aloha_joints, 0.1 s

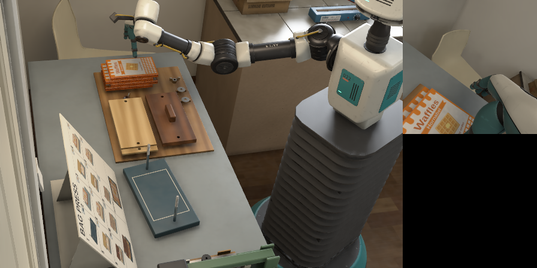R joints 68 40 52 -19 -108 71, 473 -672 162, 2 -2 -100, -38 -93 1, 96, tips 15 -12 123, 21 106 124, 4 106 125, -13 107 122, -28 104 102. Torso joints 242. Base. Camera 1463 653 1251, -55 -51 -67, -75 65 12
[1.190, 0.693, 0.910, -0.337, -1.878, 1.235, 1.00, 0.015, -0.012, 0.123, 0.021, 0.106, 0.124, 0.004, 0.106, 0.125, -0.013, 0.107, 0.122, -0.028, 0.104, 0.102, 0.242, 0.000, 0.000, 0.000]

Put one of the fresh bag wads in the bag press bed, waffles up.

[1.220, 0.655, 0.874, -0.402, -1.895, 1.247, 1.00, 0.015, -0.012, 0.123, 0.021, 0.106, 0.124, 0.004, 0.106, 0.125, -0.013, 0.107, 0.122, -0.028, 0.104, 0.102, 0.242, 0.000, 0.000, 0.000]
